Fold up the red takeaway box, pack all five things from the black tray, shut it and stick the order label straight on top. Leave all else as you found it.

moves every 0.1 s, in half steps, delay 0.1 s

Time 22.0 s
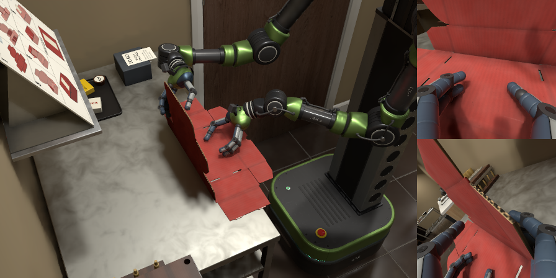C547 R476749517491530405420555525070t500455646i512544647m488540647e552745595 L509781510434544440437511577069t500543645i512458647m488455646e641760510

R412522483508520461500m500501500 Li500499500
R412526505507524465500m500502500 Lt500501500
R419528545506520478500m500503500
R432524577506510490500 Li500499500
R462536581512500507500
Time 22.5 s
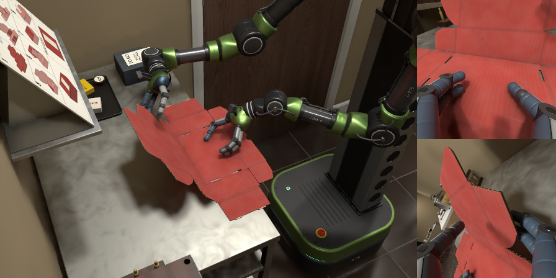C547 R457754518488536408440571536071t500455646i512544647m488542646e538734592 L509781510434544440437511577070t500544645i512457647m488456646e641760509

R490550563522492519500
R513564540528488526500m500501500 Lt500501501
R523566525531486529500
R528568519531484529500
R528564517529486529500 Lm500501500
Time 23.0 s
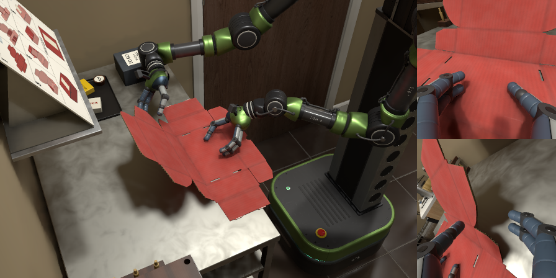C547 R456766529487549414428555542072t500455646i512544647m488544646e534731597 L509781510433544440437511577070t500543645i512457647m488455646e641760509

R520544511520490519500
R510522506511494509500
hold
hold
hold
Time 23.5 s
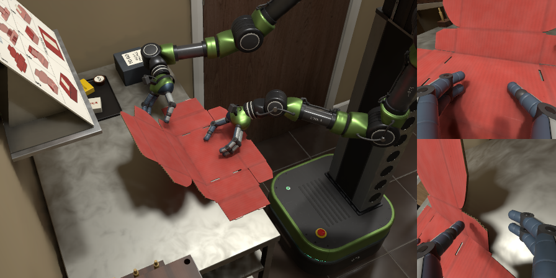C547 R459773532486557419420541543072t500455646i512544647m488544646e537734597 L509781510433544440437511577070t500543645i512457647m488455646e641760509

hold
hold
hold
hold
hold
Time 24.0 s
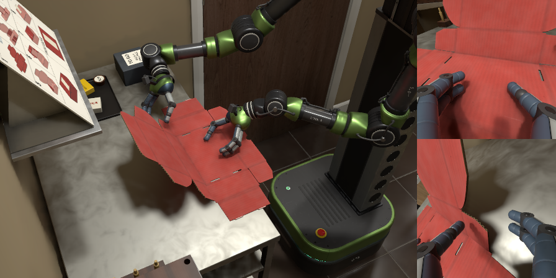C547 R459773532486557419420542543072t500455646i512544647m488544646e537733597 L509781510433544440437511577070t500543645i512457647m488455646e641760509

R518502481500502500500
R534504464500504500500
R548506447500506500500
R551502451500506500500
R554488477
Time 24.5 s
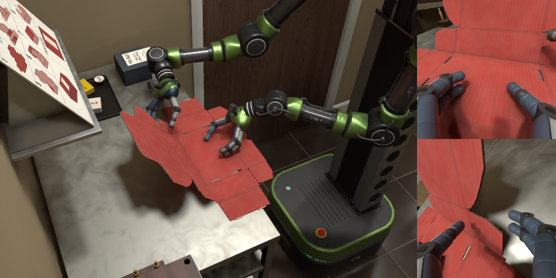C547 R464774526484557420421541545072t500455646i512544647m488544646e542738596 L509781510433544440437511577070t500543645i512457647m488455646e641760509

R558470507
R565458519
R572456511
R575464492
R574474474500500500500
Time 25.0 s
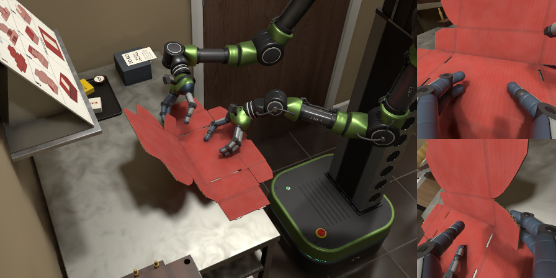C547 R478767526483557420422541546073t500455646i512544647m488545647e556748597 L509781510433544440437511577070t500543645i512457647m488455646e641760509

R566488455m500498500
R557500443
R543512436m500498500
R529518440i500498500m500499500
R516516458i500497500
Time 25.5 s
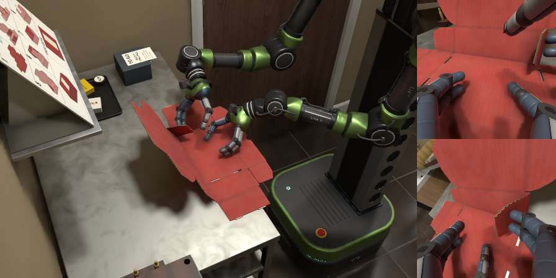C547 R490766516483558420422541547073t500455646i512546647m488544647e567753596 L509781510433544440437511577070t500543645i512457647m488455646e641760509

R506504484
R491468519i500497499
R481434551
R478412570501502502500
R491416579503504503500 L505514496
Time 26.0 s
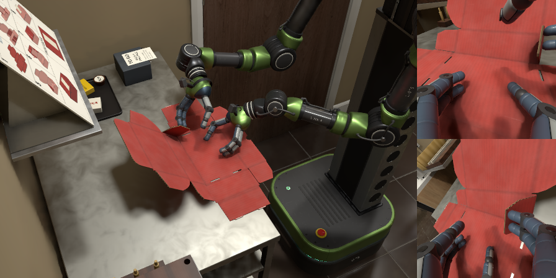C547 R490761517483557420422541546071t500455646i512543646m488544647e566753595 L509781510433544440437511577070t500543645i512457647m488456646e641760509

R531450575509512510500i500501501 L508496490500500494500
R573486569517518516500 L511480480504500491500
R604516561520524521500 L507474467509502481500
R614524560521526523500 L502474460516504475500i500499500
R617528557521526523500 L495484460523506469500
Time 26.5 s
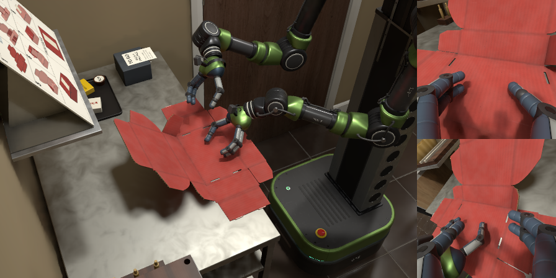C547 R500754533468562429424528559072t500455646i512544647m488544647e579758601 L510778506436551442439512578071t500545646i512457647m488456646e641761509

R615530558523526523500 L493492460526508466500
R614534552523526523500 L491494459528508465500
R612542546520524521500 L491494459526508466500
R604558525515518517500 L493496458526508466500
R594576503511512511500 L493496458526508466500
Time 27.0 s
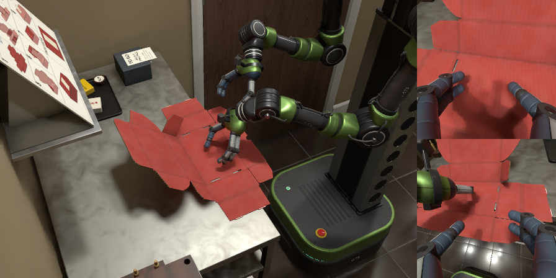C547 R524762545444565448435505576072t500455646i512543647m488544647e616760611 L508777497449575458446511584071t500545646i512456647m488456646e630759507

R579592478506506507500 L493498458526506468500
R567600463 L491502461525506470500
R558604453 L495514472517504479500
R551602444 L498522486
R537598432 L501526498
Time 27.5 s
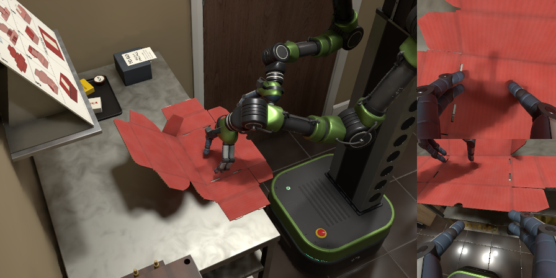C547 R539783539440564453438499578072t500455646i512543647m488544647e633753627 L507779490465590474452507588071t500545646i512456647m488456646e616754502

R525588425 L502522501
R511560443 L504522501t500501500
R504530468 Lt500502500
L504520499
Lm500500501
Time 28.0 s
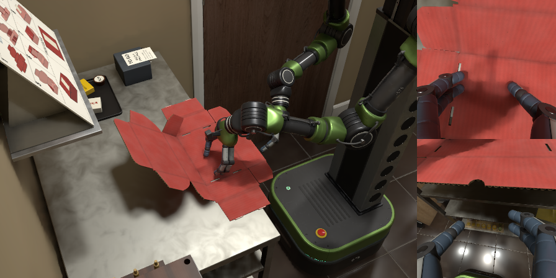C547 R544797528440564453438499578072t500455646i512543647m488544647e625755631 L507780490464590475452505588070t500544645i512456647m488456646e616754502

R500500500 Lt500503501
hold
hold
Lt500504501m500499501
R498500501
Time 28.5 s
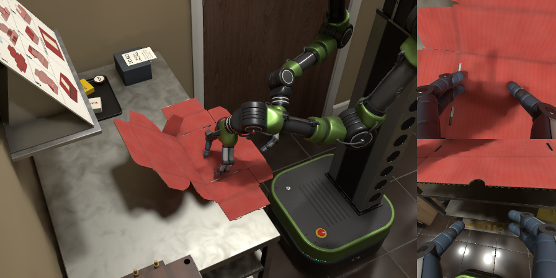C547 R544797528440564452438500578072t500455646i512543647m488544647e625755631 L507780490464590475452505588070t500544645i512456647m488457646e616754502

hold
hold
Lt500505501
hold
Lm500498501
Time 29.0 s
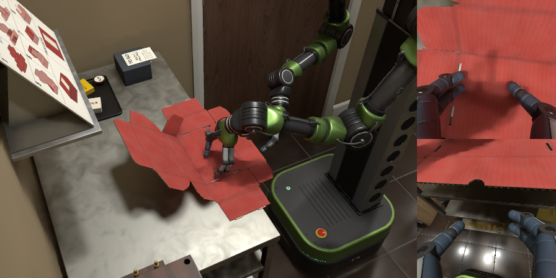C547 R543797528440564452438500578072t500455646i512543647m488544647e625755631 L507780490464590475452505588070t500544646i512456647m488457647e616754502

R489498489 Lt500505500
R468494474
R462476467499500502500 Lt500506500
R475450478497500503500 Lm500497501
R491428490496500507500
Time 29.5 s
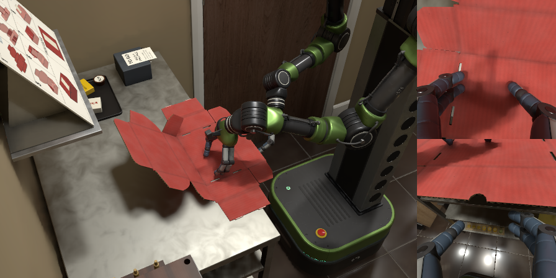C547 R539795524439563452438500578072t500455646i512543647m488544647e622757627 L507780490464590475452506588070t500544646i512456647m488457647e616754502

R490416494492500510500
R478416487491500513500i500501500
R459422480488500516500 Lt500506500m500496500
R445436472490500515500
R433454467491500513500 Lt500507500
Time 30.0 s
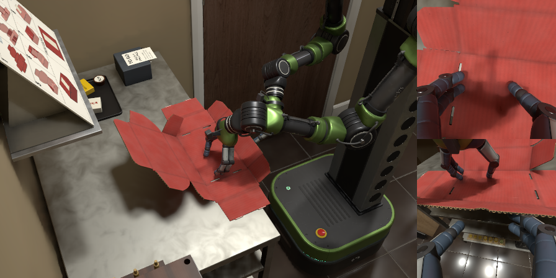C547 R534778521435555448438500578072t500455646i512543647m488544647e620758625 L507780490464590475452506588071t500544645i512456647m488457647e616754502

R425472460494500510500i500501499
R425492460 Lm500495501
R440504469
R464506481
R505504503i500502501 Lt500504501
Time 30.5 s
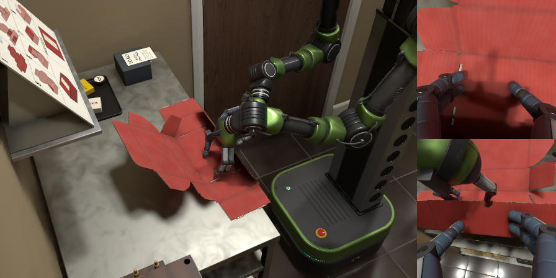C547 R520774514432550447438500579071t500455646i512543646m488543646e611760615 L507780490464590474452506587072t500546645i512456647m488457646e616754502

R548500524
R576508541503498495500i500500501m500502501 Lm500495501
R583524552505496486500
R556530559504492478500i500499500
R519522568502486468500 Lt500504500
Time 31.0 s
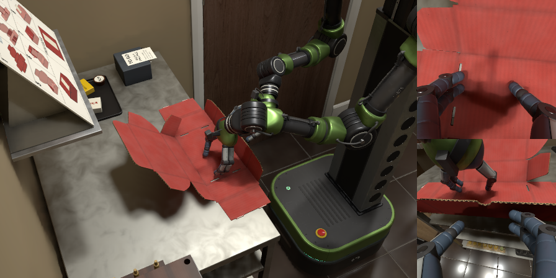C547 R531775521434554447437501578072t500455646i512545647m488544647e618759621 L507780490464590475452505587072t500546646i512456647m488456647e616754502

R484508571497480466500
R468500573492478465500
R464498572492478465500 Lm500495500
R462498575492478463500
R462498575492478463500
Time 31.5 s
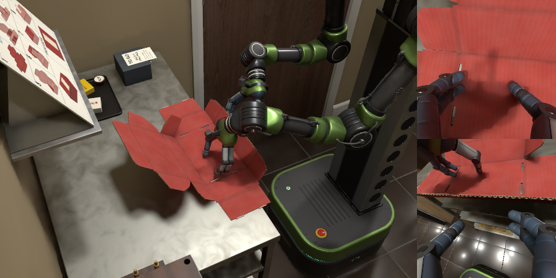C547 R528777536458565437429521568072t500455646i512544647m488544647e620759614 L507780490464590475452506587072t500546646i512456647m488456647e616754502

R462500575492478463500
R469500560494482471500 Lt500503500
R481500536
hold
hold
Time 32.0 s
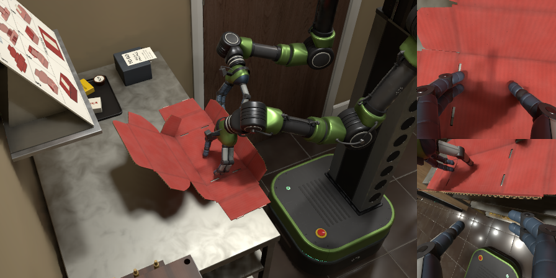C547 R522777548481568429427539557072t500455646i512544647m488544647e605761607 L506780490464590475452505587072t500545645i512456647m488455646e616754502

hold
hold
R500500500 Lm500496501
R485492500500498500500
R458478499500496500500
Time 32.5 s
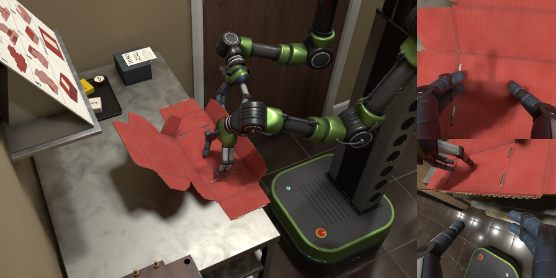C547 R522777549481568429427539557072t500455646i512544647m488544647e605761607 L506780490464590475452505587072t500545645i512456647m488456646e616754502

R437464490500494500500
R431458475
R440458454
R456460437i500501500
R477470423500500500500
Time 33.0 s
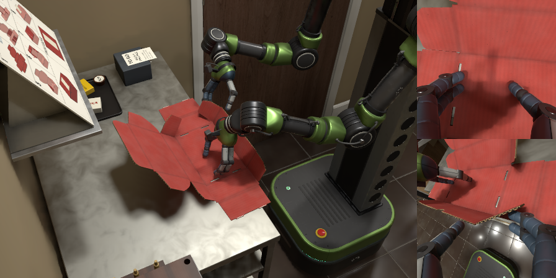C547 R510770544484568429426539555072t500455646i512543646m488544647e590760605 L506780490464590474452506587072t500545645i512456647m488456647e616754502

R500480415
R517492417
R529504426
R531508446
R521508469m500498500
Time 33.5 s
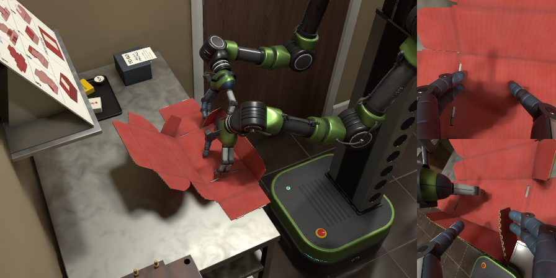C547 R511767527484569429426539555073t500455646i512544646m488546647e586759602 L506780490464590474452506587072t500545645i512456647m488456647e616754502

R503480497 Lt500503501
R485436521
R475412544503504503500m500497500 Lm500497501
R472418564509514510500
R477448577516522514500m500499500
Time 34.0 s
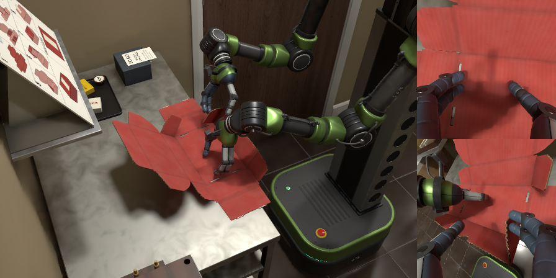C547 R510758529482569430426538556072t500455646i512544646m488544647e584759601 L506780490464590475452505587072t500545646i512456647m488456647e616754502

R481478582520530519500
R483500583522532521500
R483510583525534522500 Lm500497500
R483512583525536524500
R483512583525536524500 Lt500503500
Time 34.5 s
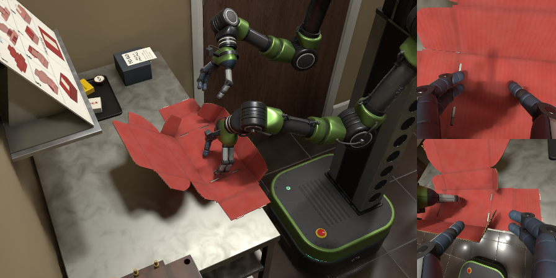C547 R505754548457574448437517576072t500455646i512544646m488543647e589760604 L507780490464590475452505587072t500545646i512456647m488456647e616754502

R483512583525536522500
R483514583525534522500
R483534575522532521500
R484564562520528519500
R487598543514520513500
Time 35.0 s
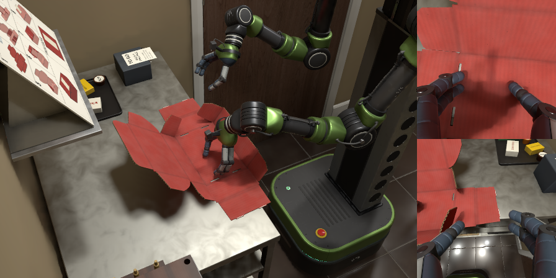C547 R500759566435571475458494591072t500455646i512544646m488543647e601761607 L506780490464590475452505587072t500545645i512456647m488456646e616754502

R492620523
R494632508503504503500
R496636501 Lm500497501
R498612499
R499568498
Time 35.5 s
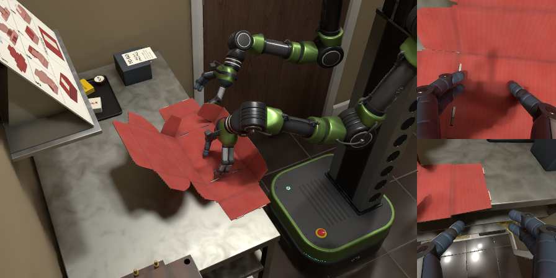C547 R498785570430569482464488593072t500455646i512544646m488543647e614760609 L506780490464590475452505587072t500545645i512456647m488456646e616754502

hold
hold
hold
hold
hold
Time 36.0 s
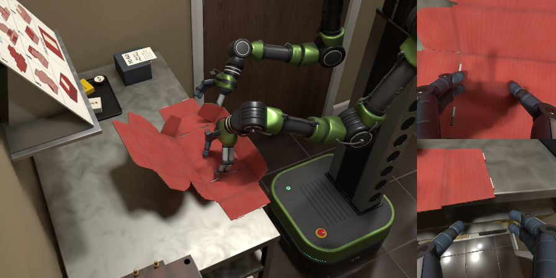C547 R498791570430569483465488593072t500455646i512544646m488543647e615760609 L507780490464590475452506587072t500545645i512456647m488456647e616754502

R500498500
hold
Lt500502501
hold
hold
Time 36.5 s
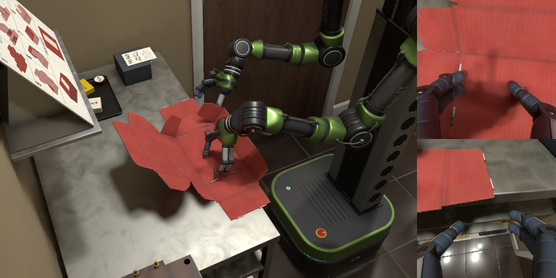C547 R498791570430569482465488593072t500455646i512544646m488543647e615760609 L506780490464590475452505587072t500545646i512456647m488456647e616754502

R489498491
R477498484
R466498476 Lt500502500
R465494478
R468466488497496497500
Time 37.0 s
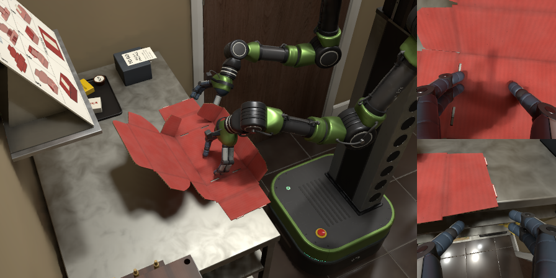C547 R494791568430569483465488593072t500455646i512544646m488543647e612760608 L506780490464590475452505587072t500545646i512456647m488456647e616754502

R473436499494492493500 Lm500498500
R469408494490486494500
R469398479490484494500
R479402460488486495500
R502418448489488491500 Lt500502500
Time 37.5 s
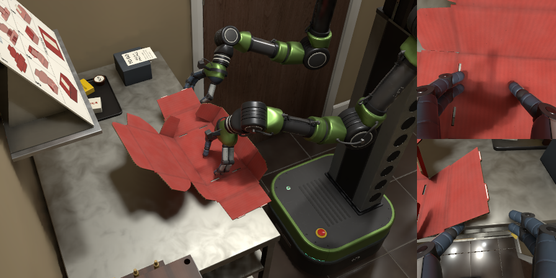C547 R489776566436572474457494590072t500455645i512544646m488543647e601761607 L506780490464590475452505587073t500546645i512456647m488456646e616754502

R521430434490490492500 Lt500501500
R533446425492490492500
R539464415492490492500 Lm500498501
R540478412492492492500
R539496417492494494500 Lt500500501
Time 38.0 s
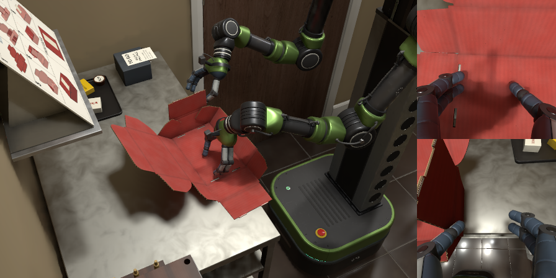C547 R494764551442574465450502587071t500456646i512544646m488543647e593760605 L506780490464590474452506587073t500546645i512456647m488456646e616754502

R539508423 Lm500499501
R536518434 Lt500499501
R531518448t500494500
R508492490t500492500
R483458536t500487500
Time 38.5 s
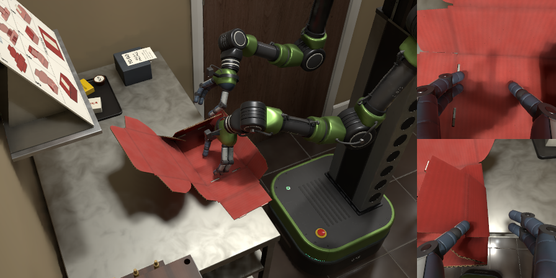C547 R501765537444574462449506586062t500465645i512544646m488543647e595761604 L506780490464590475452506588072t500544646i512456647m488454647e616754502

R463428568502502501500t500485500 Lm500502501
R458412580t500490500
R460406580503504503500
R463400577505504503500t500498500 Lt500501500m500502500
R464396572505504503500t500501500
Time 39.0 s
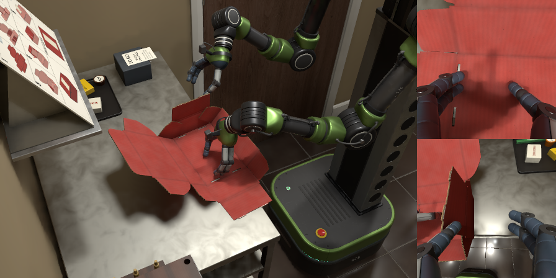C547 R494750551443573463449505586078t500449645i512544646m488543647e587759603 L506780490464590475452506588072t500545646i512456647m488455647e616754502

R468398558507504502500t500505500
R481418507509506495500t500506500
R496442447514506490500 L506514500m500503501
R509466398519506485500 L506478500
R518482375518504483500 L506438498t500501501
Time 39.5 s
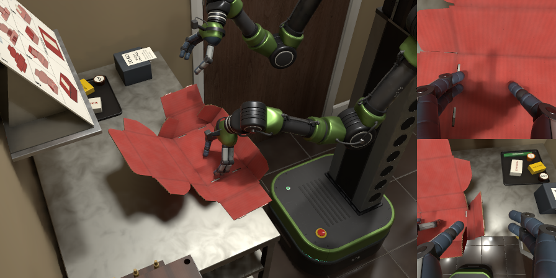C547 R489732554444577470453500588072t500454645i512544646m488543647e569754600 L507780490464590475452506588072t500545645i512456647m488455647e616754502

R522488369518504483500 L503400489503504503500m500502500
R525494373516504481500 L506392478507508509500t500499500m500500499
R524508377516504483500 L509420458511516516500m500499499
R522530384514504484500 L509452442517520522500
R516564406511502489500 L508480431520524526500
